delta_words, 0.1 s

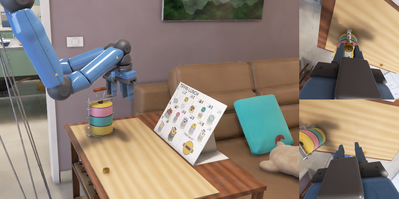R -84 462 1476, 11 99 9, 68 -1 -73, 35. L -182 525 1718, 1 100 0, 61 0 -79, 32. Base. Camera 1539, 1 31 95, 100 -3 0

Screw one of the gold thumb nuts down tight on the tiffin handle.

R right 0 L right 0 ccw 26 B500500500
